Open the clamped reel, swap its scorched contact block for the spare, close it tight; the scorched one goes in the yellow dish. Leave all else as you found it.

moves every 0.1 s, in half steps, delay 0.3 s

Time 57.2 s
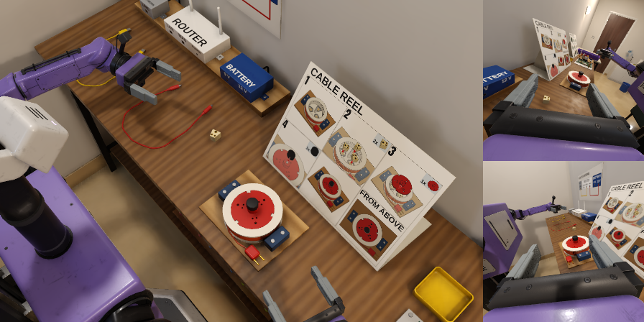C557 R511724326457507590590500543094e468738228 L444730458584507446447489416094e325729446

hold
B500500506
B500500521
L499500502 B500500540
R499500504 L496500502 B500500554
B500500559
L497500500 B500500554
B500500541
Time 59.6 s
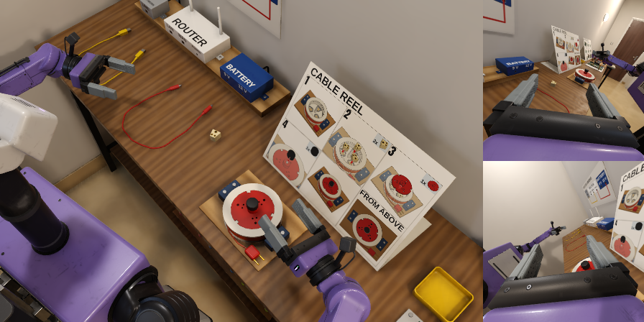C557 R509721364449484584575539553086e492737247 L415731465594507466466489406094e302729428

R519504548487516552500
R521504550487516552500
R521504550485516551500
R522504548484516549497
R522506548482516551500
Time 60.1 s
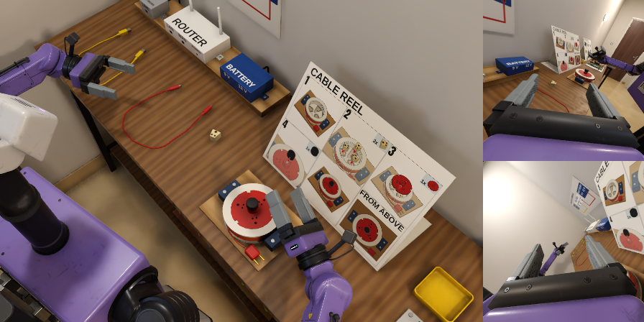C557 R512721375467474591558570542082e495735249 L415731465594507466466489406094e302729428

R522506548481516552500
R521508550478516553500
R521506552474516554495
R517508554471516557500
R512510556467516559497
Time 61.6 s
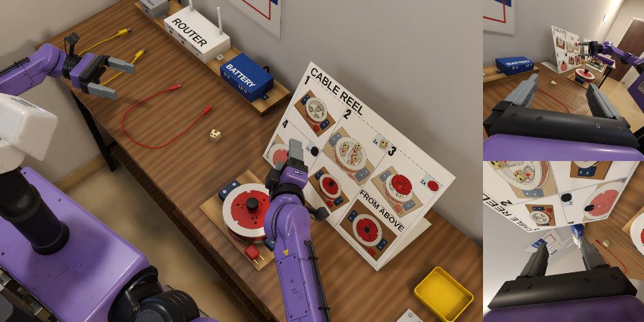C557 R516728403509533594456586474062e516717267 L415731465594507466466489406094e302729428

R464534469434524530500e520444568
R463532463434524527500e515442571
R462528459434526525500
R461524456434528522495
R460518455433530519500
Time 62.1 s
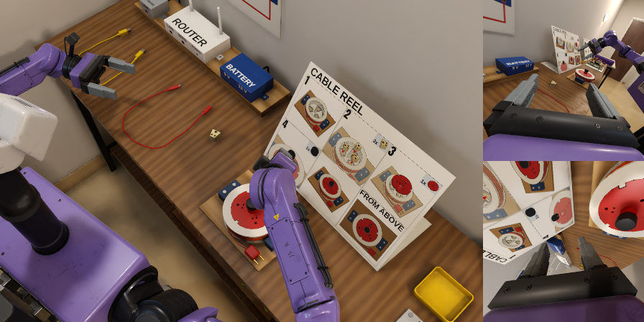C557 R508735399507572569432554450057e521705280 L415731465594507466466489406094e302729428

R458518453433530516500
R458526453436530513500
R460542457443528511500
R471560469459520507500
R484570481475512505497
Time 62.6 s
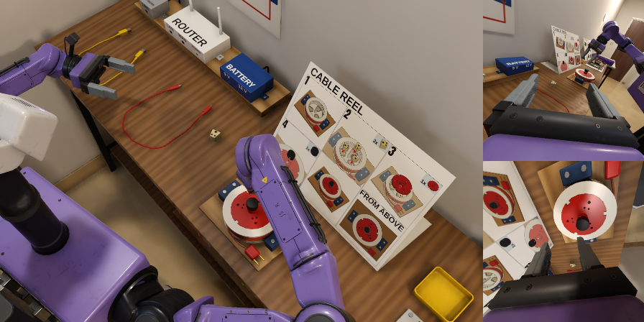C557 R500740391503596528416518449052e522693295 L415731465594507466466489406094e302729428

R494570492489504501497
R498562496
R498542499
hold
hold
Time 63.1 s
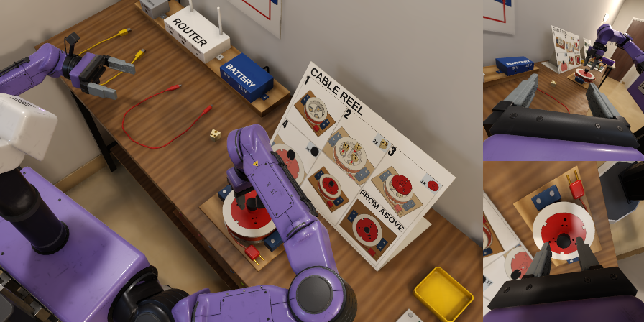C557 R495751385500600500409500458049e522689305 L415731466594507466466489406094e302729428

hold
hold
hold
hold
R503500500
R503500500500502500500
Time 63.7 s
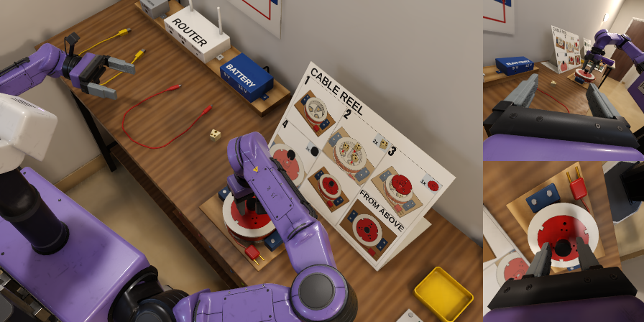C557 R495756385500600500409500458049e523691306 L415731466594507466466489406094e302729428

hold
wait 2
R501500498500500500460
R501500498500500500460
R500500500500500500465
hold
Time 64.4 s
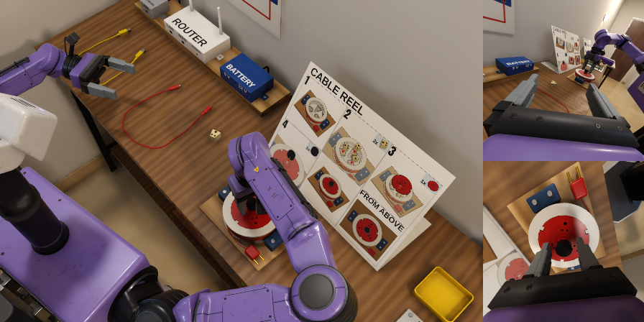C557 R495756385500600500409500459048e523691306 L415731465594507466466489406094e302729428

R503500500500482500500
R503500500500446500500
R503500500500408500500
R503500500500378500500
R503500500500362500500
R503500500500354500500
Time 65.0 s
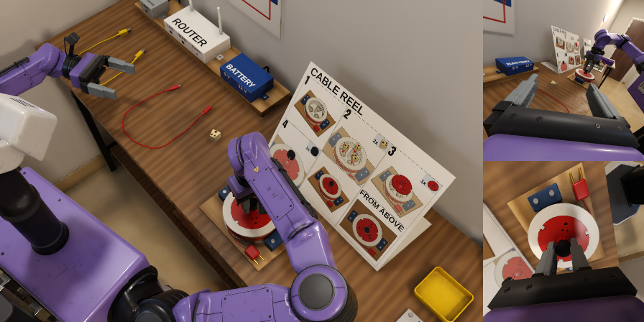C557 R495756385500600500413500451029e523691306 L415731465594507466466489406094e302729428

R503500500500352500500
R503500500500350500500
R503500500500350500500
R503500500500350500500
R503500500500350500500
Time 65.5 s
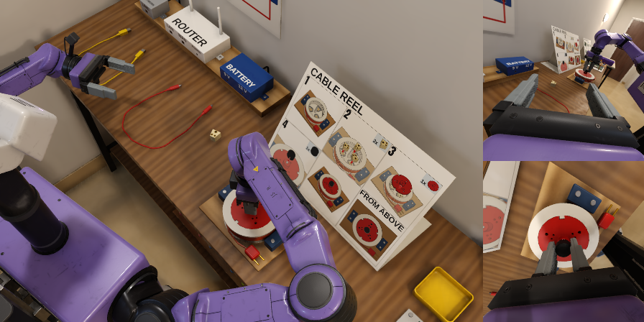C557 R495756385500600500487500401029e522690306 L415731466594507466466489406094e302729428

R503502500500350500500
R503502500500350500500
R503502500500350500500
R503502500500350500500
R503502500500350500500
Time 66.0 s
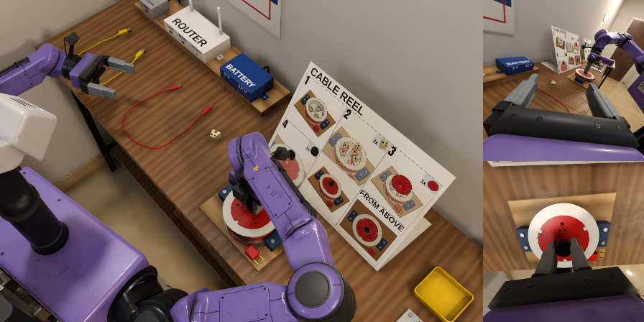C557 R495756385500600500579500439029e521688306 L415731466594507466466489406094e302729428

R503502500500350500500
R503502500500350500500
R503502500500350500500
R503502500500350500500
R503502500500350500500
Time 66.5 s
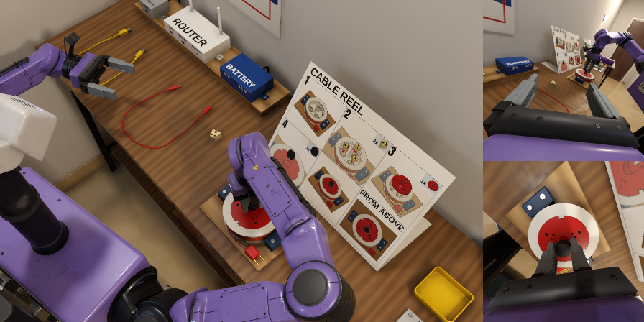C557 R495756385500600500593500537029e521687306 L415731465594507466466489406094e302729428

R503502500500352500500
R503502500500350500500
R503502500500350500500
R503502500500356500500
R503502500500366500500
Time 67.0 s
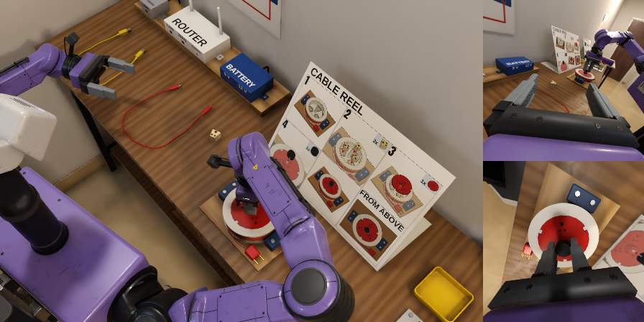C557 R495756385500600500514500599029e520686306 L415731465594507466466489406094e302729428

R503502500500394500500
R503502500500434500500
hold
hold
hold
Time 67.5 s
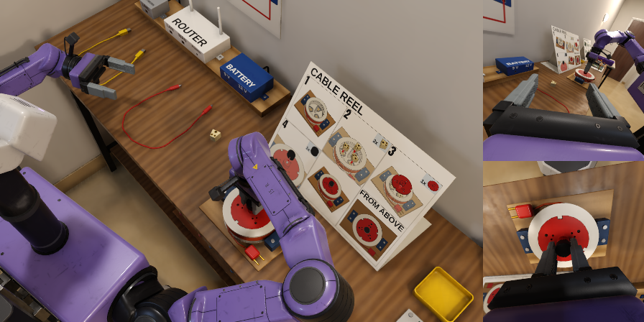C557 R495756385500600500427500569029e520685306 L415731465594507466466489406094e302729428

hold
R503502500500502500511
R503500500500512500500
R500500500500540500500
R500498500500574500500
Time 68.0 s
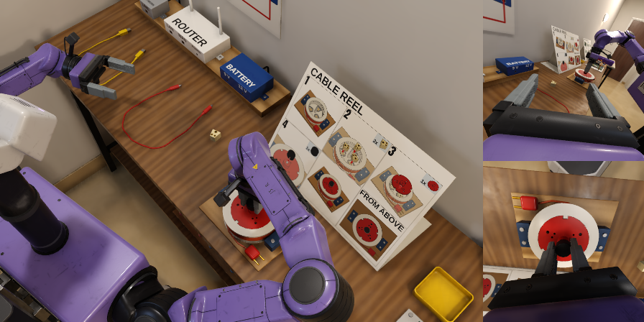C557 R495756385500600500419500558029e520685306 L415731465594507466466489406094e302729428

R498498499500606500500
R500500500500628500500
R500500500500640500500
R500500500500646500500e504510501
R500500500500648500500
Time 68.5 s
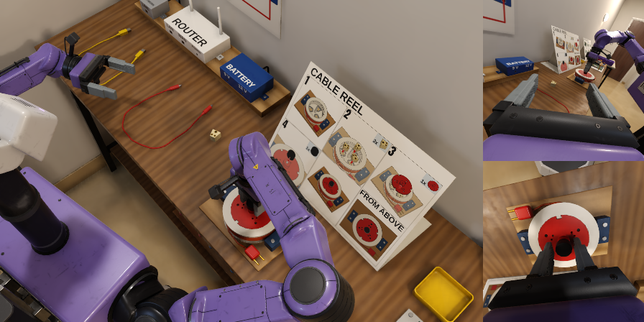C557 R495756385500600500442500582040e520685306 L415731465594507466466489406094e302729428

R500500500500650500500
R500500500500648500500
R500500500500648500500
R500500500500648500500
R500500500500648500500
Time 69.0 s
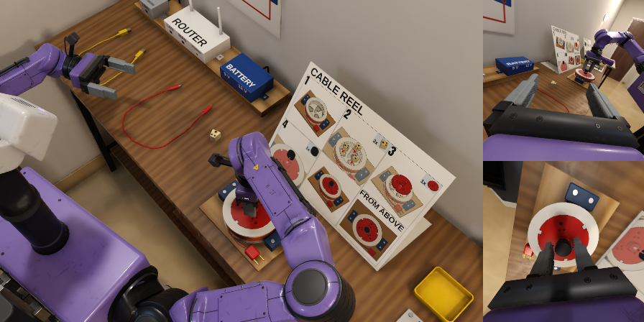C557 R495756385500600500539500592040e520686306 L415731466594507466466489406094e302729428

R500500500500648500500
R500500500500648500500
R500500500500648500500
R500500500500650500500
R500500500500650500500
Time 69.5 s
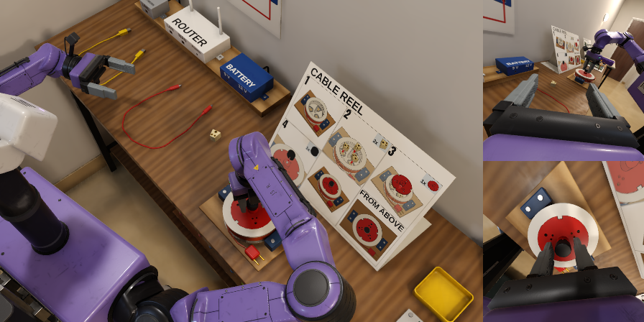C557 R495756385500600500599500513040e521687306 L415731465594507466466489406094e302729428

R500500500500648500500
R500500500500648500500
R498500499500648500500
R498500499500648500500
R501500498500648500500
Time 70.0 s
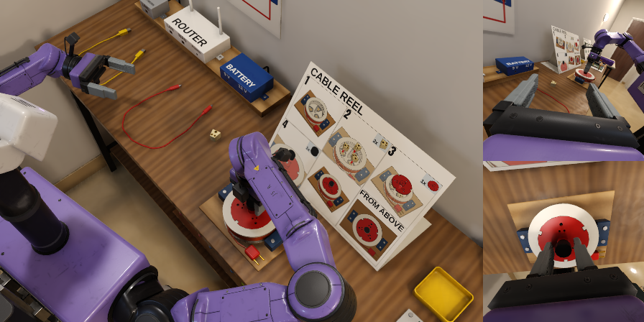C557 R495756385500600500561500421040e521688306 L415731465594507466466489406094e302729428

R501500498499648502500
R500500500499646502500
R500500500499636502500
R500500500500616500500
R500500500500580500500
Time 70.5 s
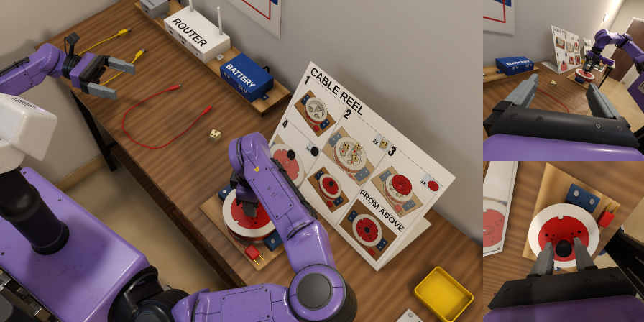C557 R495756385500600501463500407040e522689306 L415731465594507466466489406094e302729428

R500500500500544500461
R500500500500516500500
R500500500500494500500
R502500501500460500500
R502500501500426500500
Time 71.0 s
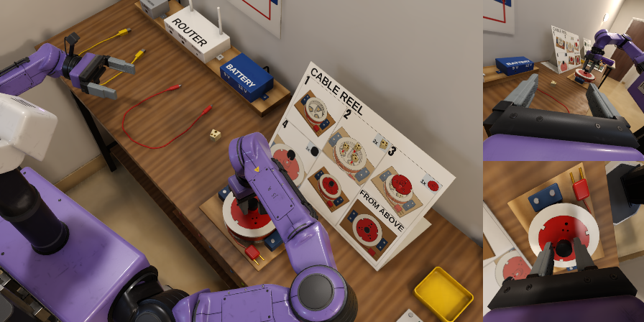C557 R495756385500600500410500456040e522690306 L415731465594507466466489406094e302729428

R502500501500392500500
R502500501500370500500
R502500501500358500500
R500500500500354500500
R500500500500352500500
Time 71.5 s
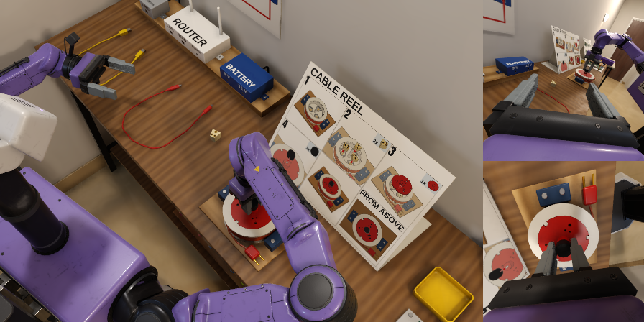C557 R495756385500600500427500431029e522690306 L415731465594507466466489406094e302729428

R500500500500352500500
R500500500500352500500
R500500500502352501500
R501500498502352501500
R501500498502350501500
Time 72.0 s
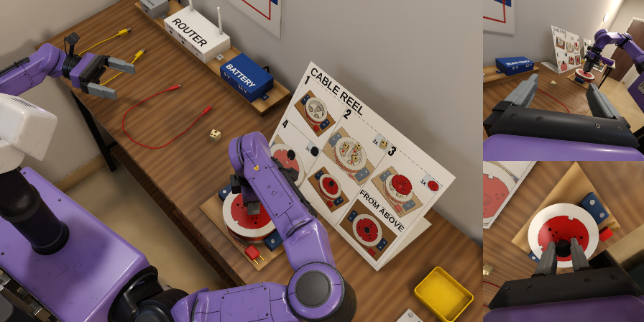C557 R495756385500600500520500402029e521688306 L415731465594507466466489406094e302729428

R501500498502350501500
R501500498502352501500
R501500498502352501500
R501500498502352501500
R501500498500352500500
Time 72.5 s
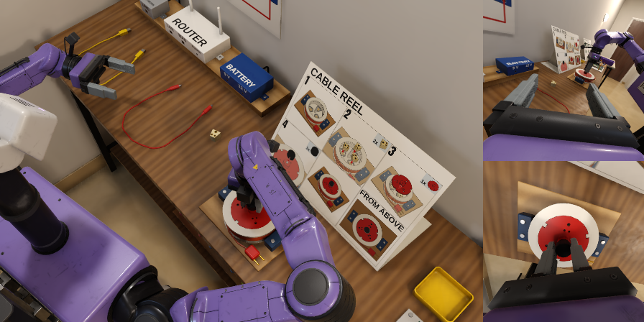C557 R495756385500600500595500468029e521687306 L415731466594507466466489406094e302729428

R501500498500352500500
R503500500500352500500
R503500500500352500500
R503500500500352500500
R503500500500350500500
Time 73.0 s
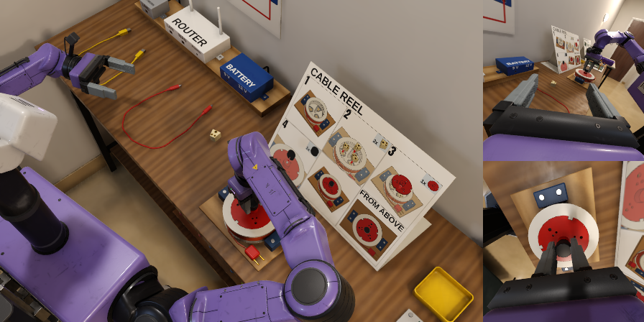C557 R495756385500600500576500565029e520686306 L415731466594507466466489406094e302729428

R503500500500350500500
R503500500500354500500
R503502500500364500500
R503502500500380500500
R503502500500418500500
